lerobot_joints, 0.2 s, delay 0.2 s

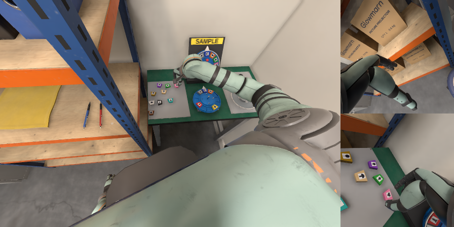R joints 29 53 -33 107 56 -82 70, 496 -279 372, -5 -1 -100, 100 -3 -5, 20, tips 13 16 104, 13 62 106, 5 37 62. L joints -29 16 -20 88 -19 -20 45, 177 243 81, -1 0 -100, -100 0 1, 81, tips 13 10 103, 18 -89 104, 3 -90 105. Torso joints 270. Base. Camera 101 -30 903, 39 -22 -89, -42 -91 4
{"right_j1.pos": 28.7, "right_j2.pos": 53.1, "right_j3.pos": -32.6, "right_j4.pos": 107.2, "right_j5.pos": 55.9, "right_j6.pos": -82.5, "right_j7.pos": 70.2, "right_grip.pos": 25, "right_thumb_x.pos": 12.7, "right_thumb_y.pos": 16.3, "right_thumb_z.pos": 104.2, "right_index_x.pos": 12.7, "right_index_y.pos": 62.0, "right_index_z.pos": 105.5, "right_middle_x.pos": 4.8, "right_middle_y.pos": 36.6, "right_middle_z.pos": 62.1, "left_j1.pos": -29.0, "left_j2.pos": 15.6, "left_j3.pos": -20.2, "left_j4.pos": 88.4, "left_j5.pos": -19.4, "left_j6.pos": -20.1, "left_j7.pos": 44.9, "left_grip.pos": 100, "left_thumb_x.pos": 12.7, "left_thumb_y.pos": 10.4, "left_thumb_z.pos": 103.3, "left_index_x.pos": 17.8, "left_index_y.pos": -89.0, "left_index_z.pos": 104.3, "left_middle_x.pos": 3.4, "left_middle_y.pos": -89.5, "left_middle_z.pos": 105.2, "t1.pos": 270.3, "forward.pos": 0.0, "left.pos": 0.0, "turn_left.pos": 0.0}

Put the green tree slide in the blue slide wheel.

{"right_j1.pos": 33.7, "right_j2.pos": 42.7, "right_j3.pos": -36.1, "right_j4.pos": 98.7, "right_j5.pos": 46.6, "right_j6.pos": -84.4, "right_j7.pos": 76.9, "right_grip.pos": 26, "right_thumb_x.pos": 12.8, "right_thumb_y.pos": 16.0, "right_thumb_z.pos": 104.2, "right_index_x.pos": 12.5, "right_index_y.pos": 61.5, "right_index_z.pos": 105.5, "right_middle_x.pos": 4.7, "right_middle_y.pos": 36.6, "right_middle_z.pos": 62.3, "left_j1.pos": -29.1, "left_j2.pos": 15.6, "left_j3.pos": -20.2, "left_j4.pos": 88.5, "left_j5.pos": -19.5, "left_j6.pos": -20.0, "left_j7.pos": 44.9, "left_grip.pos": 100, "left_thumb_x.pos": 12.8, "left_thumb_y.pos": 10.3, "left_thumb_z.pos": 103.3, "left_index_x.pos": 17.8, "left_index_y.pos": -89.0, "left_index_z.pos": 104.3, "left_middle_x.pos": 3.4, "left_middle_y.pos": -89.5, "left_middle_z.pos": 105.3, "t1.pos": 270.3, "forward.pos": -0.1, "left.pos": 0.0, "turn_left.pos": 0.0}
